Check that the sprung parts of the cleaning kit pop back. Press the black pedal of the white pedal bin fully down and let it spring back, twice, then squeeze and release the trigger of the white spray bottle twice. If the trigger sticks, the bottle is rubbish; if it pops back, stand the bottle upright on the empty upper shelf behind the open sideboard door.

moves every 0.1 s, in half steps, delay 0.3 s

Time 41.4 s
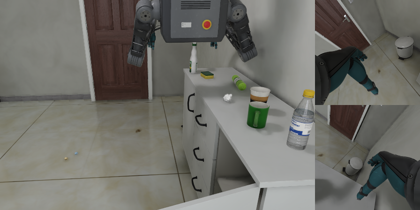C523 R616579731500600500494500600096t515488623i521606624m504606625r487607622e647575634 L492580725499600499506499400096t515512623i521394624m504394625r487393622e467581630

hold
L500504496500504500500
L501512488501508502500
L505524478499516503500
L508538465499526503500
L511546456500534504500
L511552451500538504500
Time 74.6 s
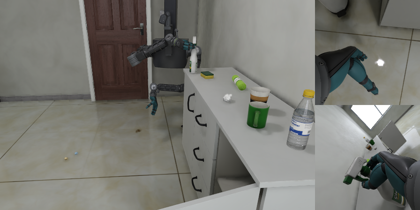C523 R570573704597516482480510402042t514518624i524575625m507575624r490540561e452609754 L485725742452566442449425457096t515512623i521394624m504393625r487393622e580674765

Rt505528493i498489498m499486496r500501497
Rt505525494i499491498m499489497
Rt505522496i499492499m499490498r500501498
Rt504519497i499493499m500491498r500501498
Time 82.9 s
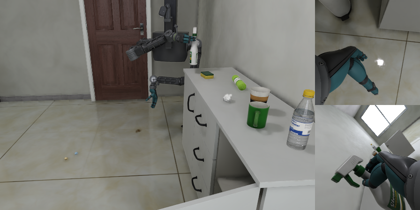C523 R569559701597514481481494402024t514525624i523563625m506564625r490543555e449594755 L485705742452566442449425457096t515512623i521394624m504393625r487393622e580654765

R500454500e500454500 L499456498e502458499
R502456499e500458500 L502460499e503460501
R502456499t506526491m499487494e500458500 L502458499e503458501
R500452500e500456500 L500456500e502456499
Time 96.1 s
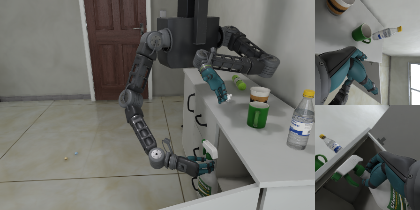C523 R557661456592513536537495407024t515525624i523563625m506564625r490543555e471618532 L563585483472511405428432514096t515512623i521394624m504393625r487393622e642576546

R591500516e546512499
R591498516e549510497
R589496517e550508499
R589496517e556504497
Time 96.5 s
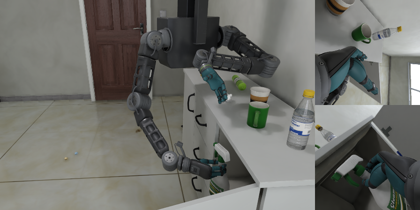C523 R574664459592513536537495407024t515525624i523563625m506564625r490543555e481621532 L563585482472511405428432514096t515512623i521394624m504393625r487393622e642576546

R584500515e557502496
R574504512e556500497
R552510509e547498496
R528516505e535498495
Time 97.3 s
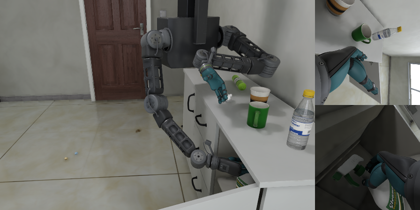C523 R602668465592513536537495407024t515525624i523563625m506564625r490543555e501621531 L563585482472511405428432514096t515512623i521394624m504393625r487393622e642576546

R502508499t507527491m499488496e507500497
R500508500
R498508501
hold
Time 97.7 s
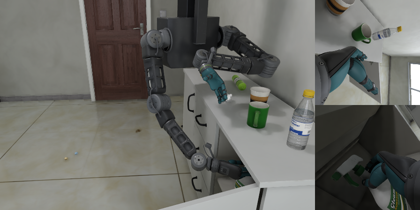C523 R602671465593513536537495407024t516525624i523563625m506564625r490543555e504620530 L563585482472511405428432514096t515512623i521394624m504393625r487393622e642576546

hold
R498504501t503520494i499491497m499492497
R498500501t501507499i500497499m500497499
R497498503t500499500i500501500m500501500
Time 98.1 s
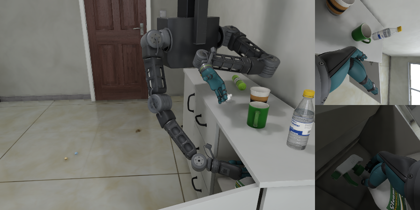C523 R602671464593513536537494407024t517524624i524563625m506563625r490543555e504620530 L563585482472511405428432514096t515512623i521394624m504393625r487393622e642576546

R498500501t500497500i500503500m500503500
R499500498500500500500t501496500i500505500m500505500
Rt500485500i500518500m500519500r500498504
Ri500516500m500516500r500499505
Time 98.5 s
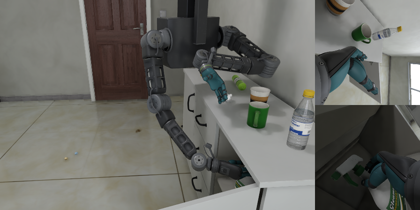C523 R602671465592513536537495407029t516522624i524565625m506565625r490543555e503621530 L563585482472511405428432514096t515512623i521394624m504393625r487393622e642576546

Rt499494500r500500506
Rr500499506
hold
R495500498t499501500r500499503
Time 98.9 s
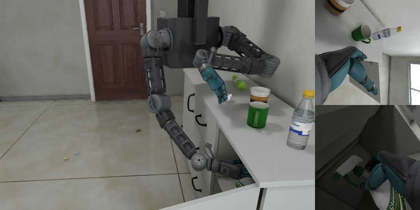C523 R602670465592513536537495407058t516509624i524582625m506582625r490542561e503620530 L563585482472511405428432514096t515512623i521394624m504393625r487393622e642576546

R487500495
R474500490t500501500r500500501
R466500487t500501500
R456500485
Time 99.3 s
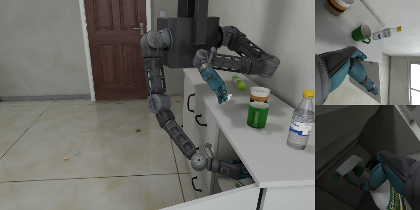C523 R601670464592513536537495407057t515510624i524582625m506583625r490540565e503620530 L563585482472511405428432514096t515512623i521394624m504393625r487393622e642576546

R449500484
R434500486
R423500489
R407500494e433500508
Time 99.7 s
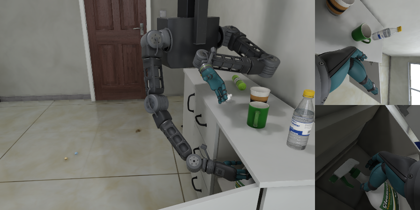C523 R592671461592513536537495407056t515511624i524582625m506583625r490540566e497621530 L563585482472511405428432514096t515512623i521394624m504393625r487393622e642576546

R399500496e429498508
R397500496
R408500496
R432498496
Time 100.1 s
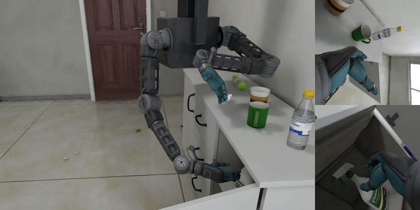C523 R574670460592514536537495407056t515511624i524582625m506583625r490540566e484621531 L563585482471511405428432514096t515512623i521394624m504393625r487393622e642576546

R457498498
R479500498
R494500501
hold
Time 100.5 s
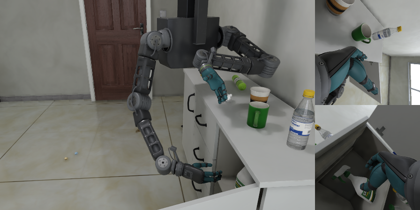C523 R559670459592514536536495407056t515511624i524582625m506583625r490540566e476620533 L563585482471511405428432514096t515512623i521394624m504393625r487393622e642576546

hold
hold
hold
R500502500
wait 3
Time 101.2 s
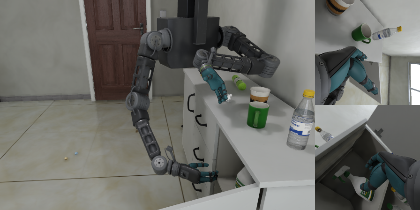C523 R558670459592513536537495407056t515511624i524582625m506583625r490540566e475620533 L563585482472511405428432514096t515512623i521394624m504393625r487393622e642576546

hold
hold
hold
hold
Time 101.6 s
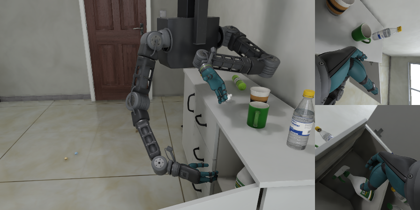C523 R558670459592513536537495407056t515511624i524582625m506583625r490540566e476620533 L563585482472511405428432514096t515512623i521394624m504393625r487393622e642576546

hold
hold
hold
hold
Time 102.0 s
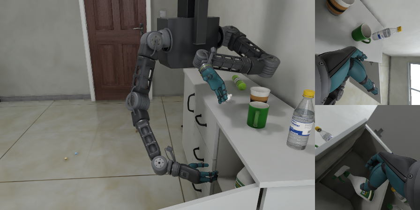C523 R558670459592513536537495407056t515511624i524582625m506583625r490540566e476620533 L563585482472511405428432514096t515512623i521394624m504393625r487393622e642576546

done
